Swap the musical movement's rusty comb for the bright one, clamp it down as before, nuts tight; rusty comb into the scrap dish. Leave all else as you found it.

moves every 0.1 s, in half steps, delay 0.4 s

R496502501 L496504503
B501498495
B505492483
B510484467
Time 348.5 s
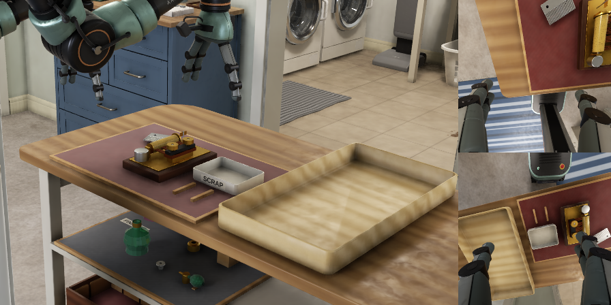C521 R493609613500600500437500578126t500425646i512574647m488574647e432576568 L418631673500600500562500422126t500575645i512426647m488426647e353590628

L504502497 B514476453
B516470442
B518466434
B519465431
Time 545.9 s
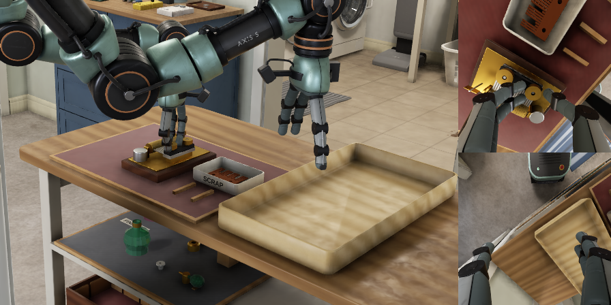C521 R531609536500600500474499597126t500425646i512574647m488574647e456578516 L471653645500600500486500401027t500522645i512478647m488479646e391591624

L497502505500390500500
L497502505502392500500
L497502505502398500500
L496500503500436500500
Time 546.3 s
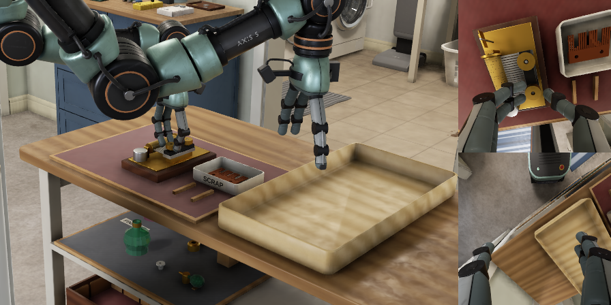C521 R531609536500600500474499597126t500425646i512574647m488574647e456578516 L471653645500600500564500424027t500522645i512478647m488479646e391591624

hold
L496502503500496500500
hold
hold
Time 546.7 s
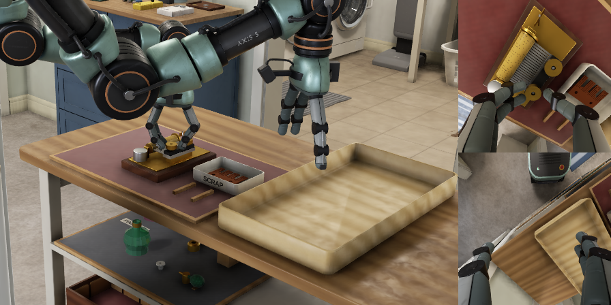C521 R531609536500600500474499597126t500425646i512574647m488574647e456578516 L471653645500600501600501493027t500522645i512478647m488479646e392591624

Lt500497500i500504500m500504500
L496504503t500496500i500505500
Lm500504500
L496504503500502498500t500496500i500505500m500505500
Lt500501500i500501500m500500501
L496502503500508500500t500497499i500503499m500503499
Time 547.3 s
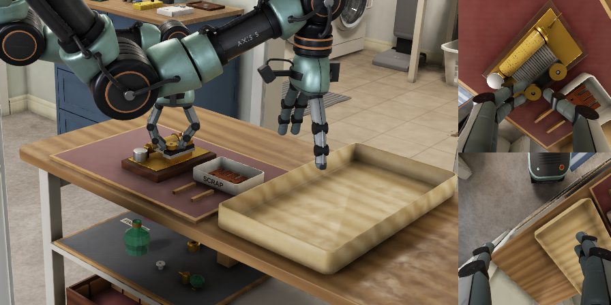C521 R531609536500600500474499597126t500425646i512574647m488574647e456578516 L471653645499600500600501504026t500522645i512479647m488479646e392591624

L496502501500546500500t500493498i500506498m500505498
L496502501500588500500t500490496i500508497m500508497
L496502501500608500500i500508497
L496502501500610500500t500490497i500509497m500508498
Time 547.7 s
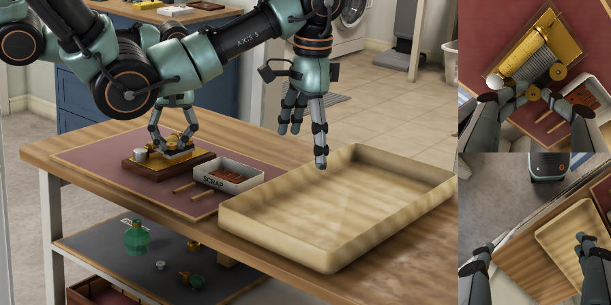C521 R531609536500600500474499597126t500425646i512574647m488574647e456578516 L471653645500600500600500502020t500519645i512482647m488482647e392591624

L496502501498610500500t500491497
L494502501498610500500i500509497
L494502501500610500500m500508497
L494502501500610500500
